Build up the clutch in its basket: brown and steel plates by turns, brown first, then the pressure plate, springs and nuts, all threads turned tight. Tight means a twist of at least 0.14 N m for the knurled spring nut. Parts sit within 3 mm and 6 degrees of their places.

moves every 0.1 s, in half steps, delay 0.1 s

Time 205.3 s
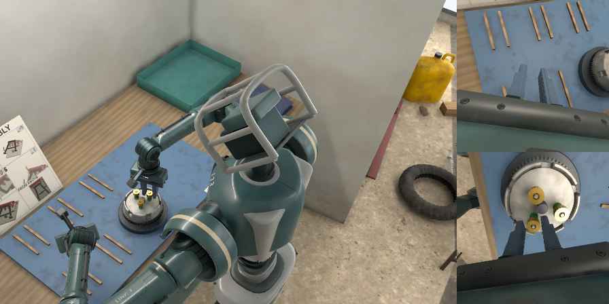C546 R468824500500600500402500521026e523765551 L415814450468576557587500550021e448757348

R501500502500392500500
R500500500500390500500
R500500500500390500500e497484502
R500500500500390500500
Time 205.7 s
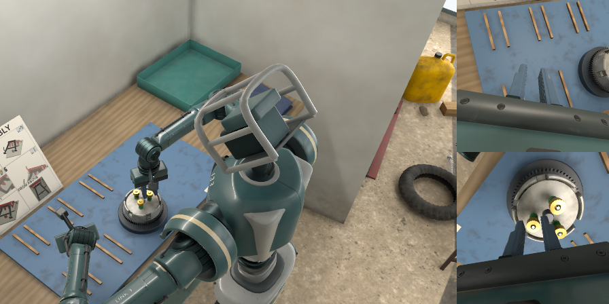C546 R468824500499600500411500455026e523762551 L415814450468576557587500550021e448757348

R500500500500390500500
R500500500502390499500e496484501
R500498500502390499500
R500498500500390500500
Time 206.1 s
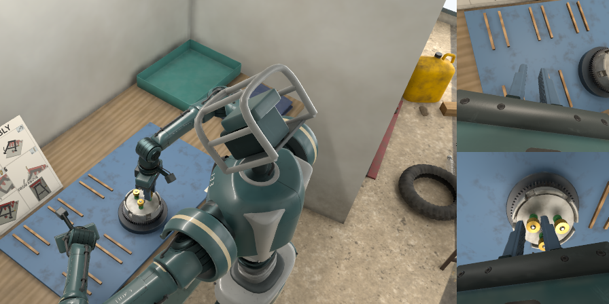C546 R468824500499600500479500402026e522758551 L415814450468576557587500550021e448757348

R500500500500390500500e498486501
R500500500500390500500
R499500498502390499500
R500500500502392499500
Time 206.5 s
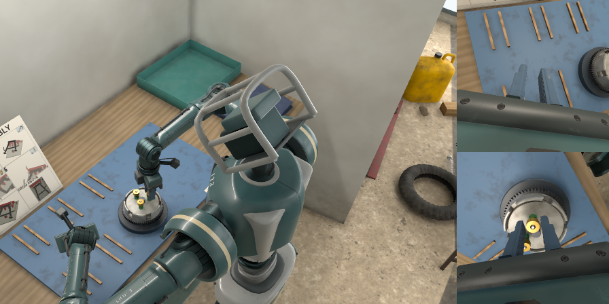C546 R468824500499600500556501417026e522756552 L415814450468576557587500550021e448757348

R500500500500392500500e497488499
R500500500500390500500
R500500500500388500500
R500500500500390500500e497488499
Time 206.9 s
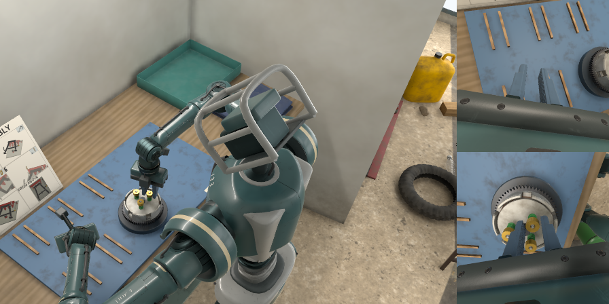C546 R468824500499600500598501481026e521754551 L415814450468576557587500550021e448757348

R500500500500392500500
R500500500502390499500
R500500500502390499500
R500500500500390500500e496486498
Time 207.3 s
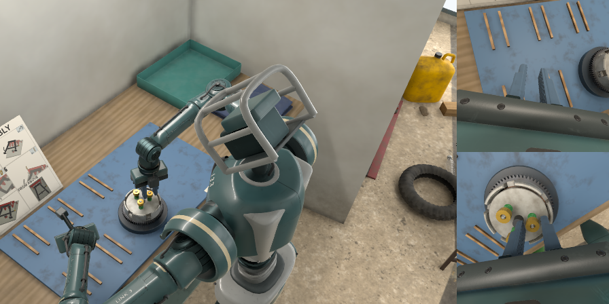C546 R468824500499600500582500557026e521752551 L415814450468576557587500550021e448757348

R500500500500398500500
R500498500500434500500
R500500500500474500500
hold
